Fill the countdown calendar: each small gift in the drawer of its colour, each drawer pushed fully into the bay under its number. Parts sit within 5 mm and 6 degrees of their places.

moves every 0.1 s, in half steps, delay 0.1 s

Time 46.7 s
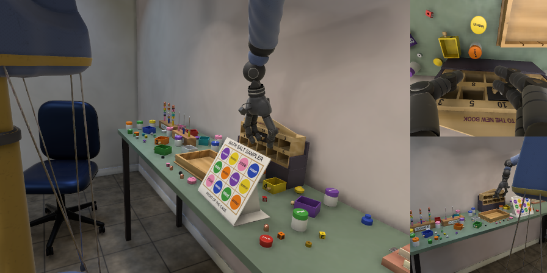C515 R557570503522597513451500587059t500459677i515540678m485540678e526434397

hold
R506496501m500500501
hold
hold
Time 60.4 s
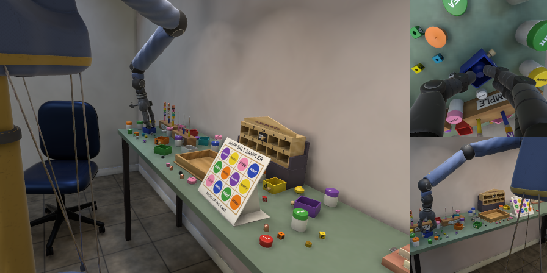C515 R418599668521597511498489599022t500481676i515519678m485531679e461457591

R497476500500504500500m500487499
R497484500497512500500t500504499i500496499m500498499
R494490502494528499500t500512496i500490497m500496498
R489494506494544499500t500499500i500499500m500499500
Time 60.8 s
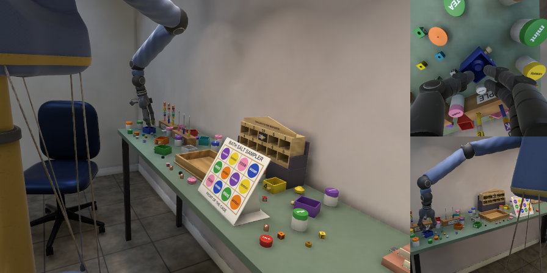C515 R418596668522597509504490599015t500482676i515517678m485523677e460456592

R487496510493560501500t500502499i500498499m500494499e438532519
R489496512491570502500t500494502i500505501m500497501e428534522
R487498510491568502500m500498501
R491496507493558501500
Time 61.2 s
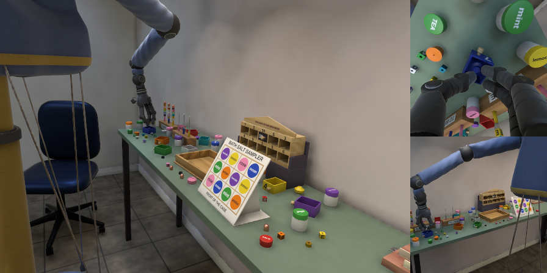C515 R416595671520598491552497585013t500482676i515516677m485519678e448463595

R494498505496540501500
R495496504497524500500
R496498501498510501500
hold
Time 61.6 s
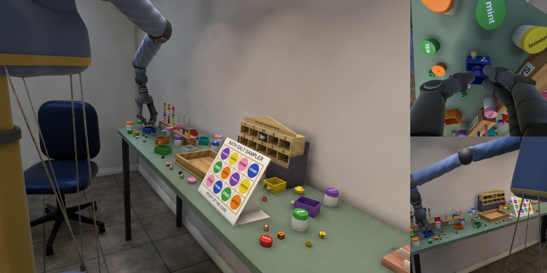C515 R414595672516597484569500572014t500481676i515518677m485518678e442466596

R499498498500500500500
hold
hold
hold
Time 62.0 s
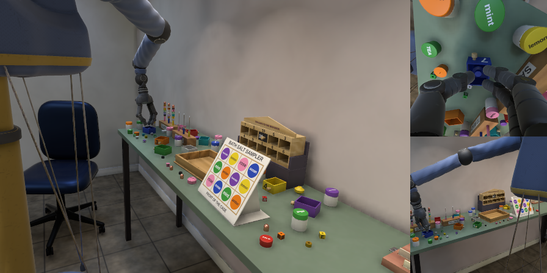C515 R414595672516597484569500572014t500481676i515518677m485518678e441466596

hold
R500496497
R502496499
hold
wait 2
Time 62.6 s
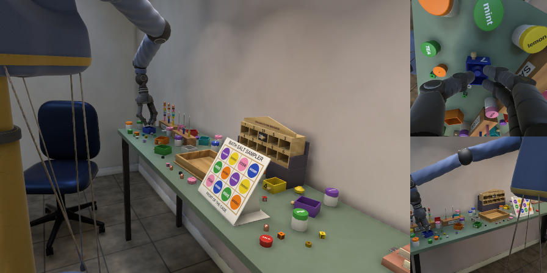C515 R415595672516597484569500572014t500481676i515518677m485518678e442466596

R498498497t500490500i500509500m500509500
R498500497t500482500i500518500m500517500
Rt500478500i500523500m500522500
R499500498500498500500
R500500497i500509500
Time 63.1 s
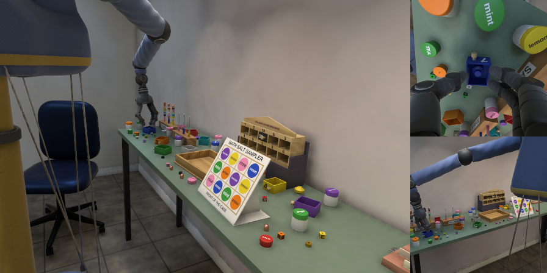C515 R415596672516597484569500573057t500459676i515539678m485539678e441466596

R499502496
R499506498
R499512498
R499520498
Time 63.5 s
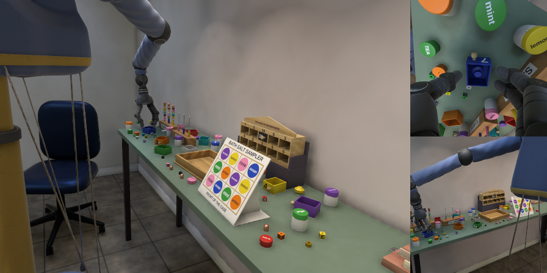C515 R415598672516597484568500573063t500457676i515542678m485542678e441468596

R499526498
R497524500
R499518498
R498508497
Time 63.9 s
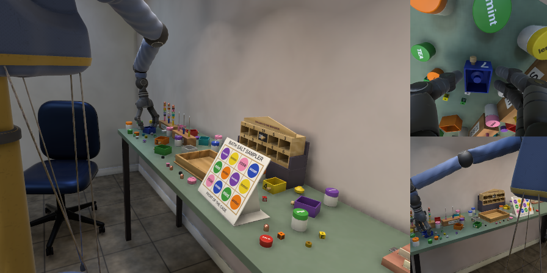C515 R415603672516597484568500573063t500457676i515542678m485542678e438471596

hold
hold
hold
Rt500504500i500496500m500496500
Rt500505500m500495500
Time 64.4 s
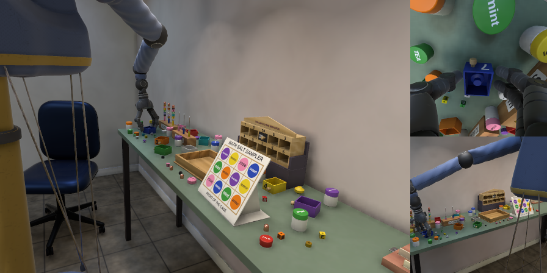C515 R415603672516597484568500573061t500458676i515541678m485541678e438471596

Ri500496500m500495500
Rt500505500i500496500m500495500
Rt500505500i500496500m500495500
Rt500505500i500496500m500495500
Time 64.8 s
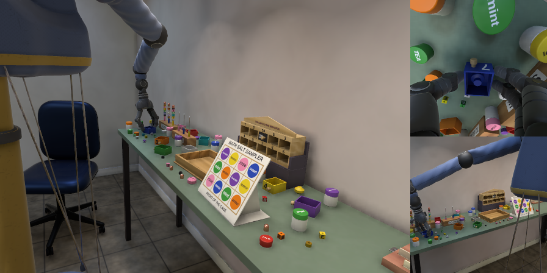C515 R415603672516597484568500573052t500463676i515537678m485536678e438471596

Rt500502500i500499500m500498500
Rt500507498i500495499m500494498
Rt500512497i500491499m500490498
Rt500514496i500490498m500489497
Rt500514497i500489498m500488498
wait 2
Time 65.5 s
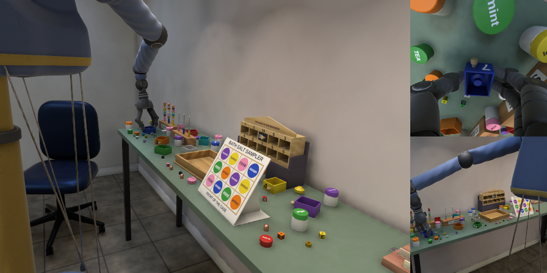C515 R415603672516597484568500573048t500464676i515535678m485535678e438471596

R498490497m500488497
R499482496
R503470488
R507460477
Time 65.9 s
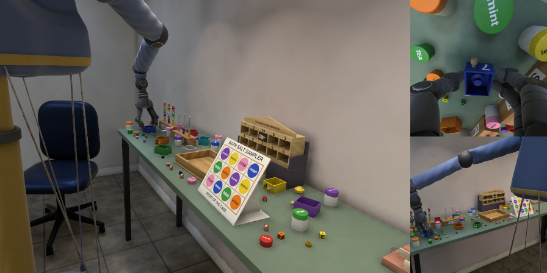C515 R415601671517597485568500573048t500464676i515535678m485534678e441469595

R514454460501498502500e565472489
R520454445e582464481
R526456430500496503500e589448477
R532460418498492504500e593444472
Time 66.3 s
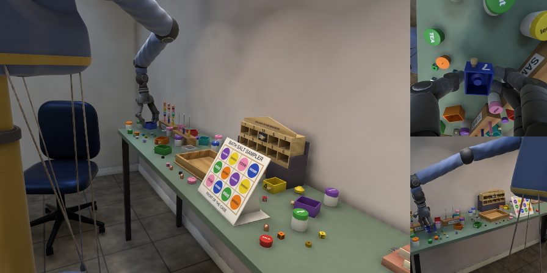C515 R418592662516598486567499574048t500464677i515535678m485534678e459461591

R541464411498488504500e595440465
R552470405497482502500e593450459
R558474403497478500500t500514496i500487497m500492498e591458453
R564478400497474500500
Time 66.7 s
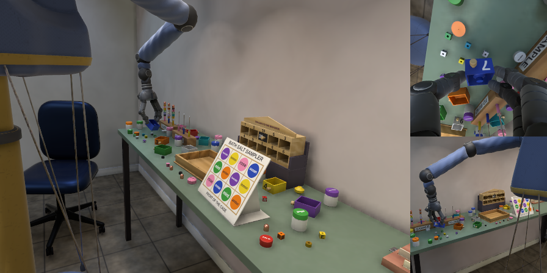C515 R429585641517598489557500582044t500466676i515535678m485530677e480449582

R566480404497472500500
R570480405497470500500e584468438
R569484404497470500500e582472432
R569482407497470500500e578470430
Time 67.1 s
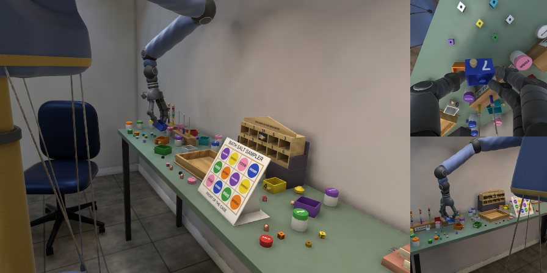C515 R444581621519598492538500593044t500466676i515536678m485530677e499442568

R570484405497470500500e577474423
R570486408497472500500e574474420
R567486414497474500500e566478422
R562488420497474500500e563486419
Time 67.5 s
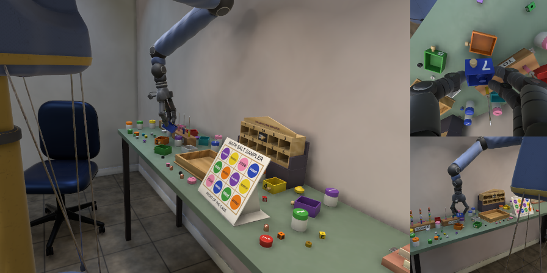C515 R458578604520598496520500598044t500466676i515536678m485530677e515436552

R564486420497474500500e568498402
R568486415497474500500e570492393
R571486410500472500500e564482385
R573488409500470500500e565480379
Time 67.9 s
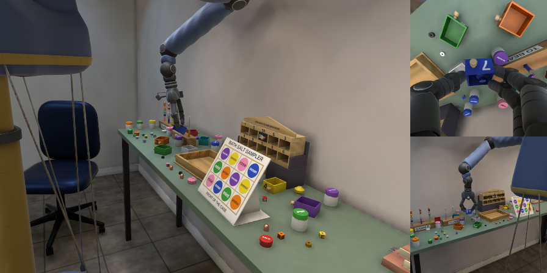C515 R473576586521598499500501600044t500466676i515536678m485530677e529433530

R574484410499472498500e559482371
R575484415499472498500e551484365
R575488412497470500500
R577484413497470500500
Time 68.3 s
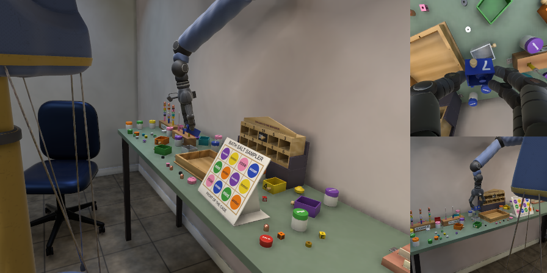C515 R491573565521598504475501597044t500466676i515536678m485530677e540429501

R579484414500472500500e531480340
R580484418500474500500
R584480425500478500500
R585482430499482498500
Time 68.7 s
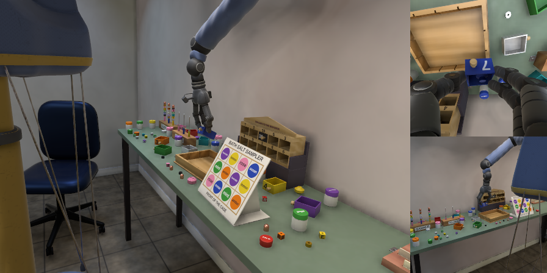C515 R509570547519598508457501590044t500466676i515536678m485530677e544426467

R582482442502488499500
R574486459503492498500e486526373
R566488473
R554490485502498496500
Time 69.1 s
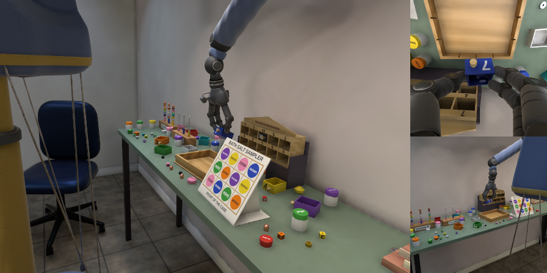C515 R526568538519598510451501587044t500466676i515536678m485530677e542429441

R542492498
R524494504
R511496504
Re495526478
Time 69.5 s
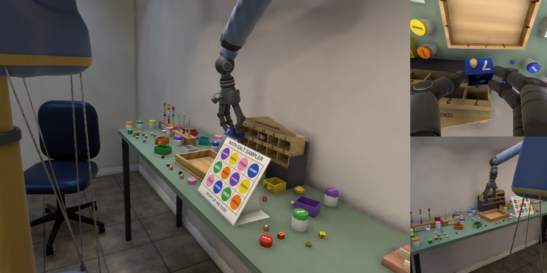C515 R533567538520597511450501587044t500466676i515536678m485530677e542429438

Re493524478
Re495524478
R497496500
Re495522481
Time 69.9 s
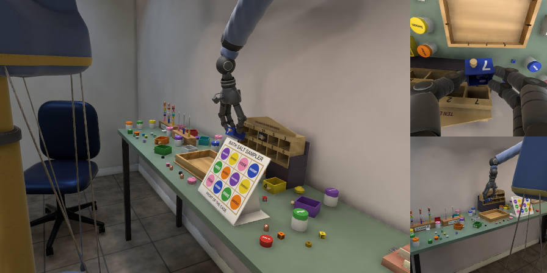C515 R533567537521597511451501587044t500466676i515536678m485530677e541430437

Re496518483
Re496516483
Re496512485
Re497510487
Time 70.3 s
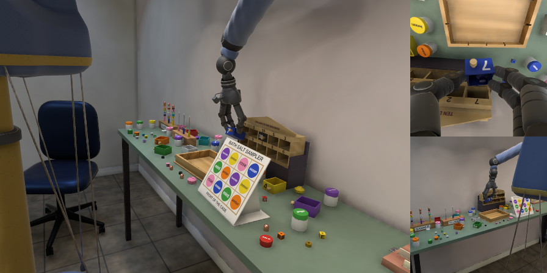C515 R533567538521597511451501587044t500466676i515536678m485530677e541431437

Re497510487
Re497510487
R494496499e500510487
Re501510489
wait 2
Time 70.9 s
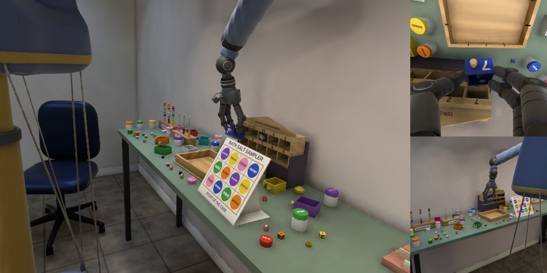C515 R533567538521597511451501587044t500466676i515536678m485530677e541432436

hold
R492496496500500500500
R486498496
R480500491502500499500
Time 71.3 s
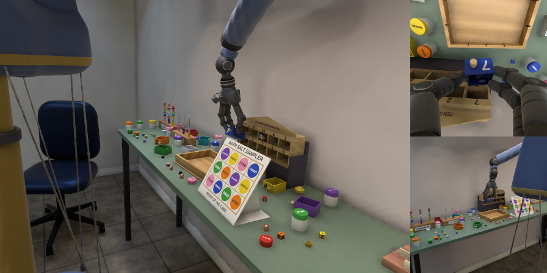C515 R532567537521597511450501587044t500466676i515536678m485530677e541432436

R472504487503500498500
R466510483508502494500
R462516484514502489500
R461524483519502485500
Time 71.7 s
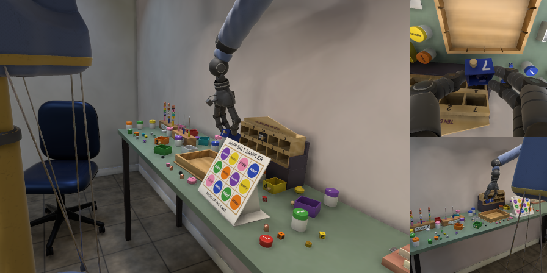C515 R525570534527595518451497587044t500466676i515536678m485530677e540434432

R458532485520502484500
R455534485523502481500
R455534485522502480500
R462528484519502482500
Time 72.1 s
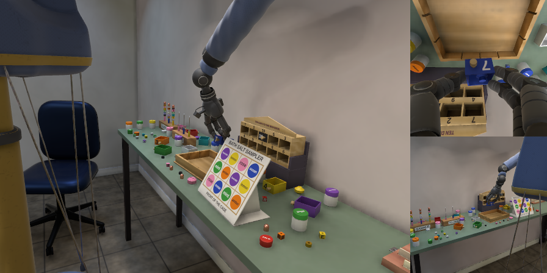C515 R518577532538588529452492587044t500466676i515536678m485530677e538441425

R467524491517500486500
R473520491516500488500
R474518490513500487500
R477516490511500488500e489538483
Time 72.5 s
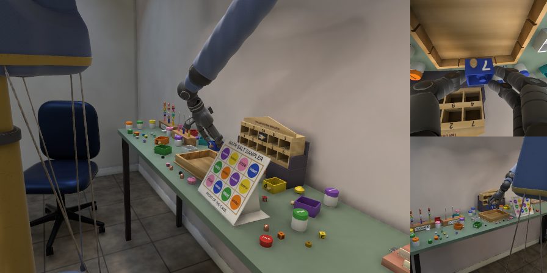C515 R512582530546581536452488587044t500466676i515536678m485530677e536447422

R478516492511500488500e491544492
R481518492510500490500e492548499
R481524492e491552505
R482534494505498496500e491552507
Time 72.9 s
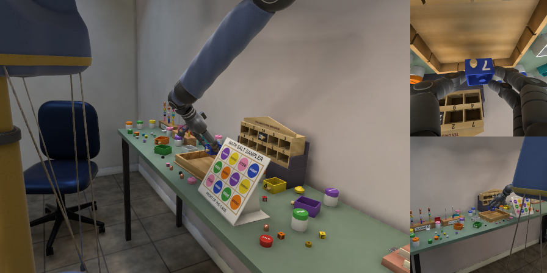C515 R508587528551576540452486587044t500466676i515536678m485530677e535457422

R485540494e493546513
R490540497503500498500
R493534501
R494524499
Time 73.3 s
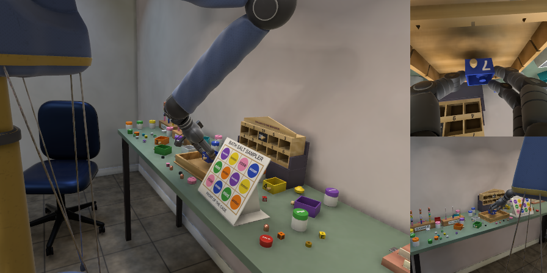C515 R506596527551575541452486586044t500466676i515536678m485530677e534465426

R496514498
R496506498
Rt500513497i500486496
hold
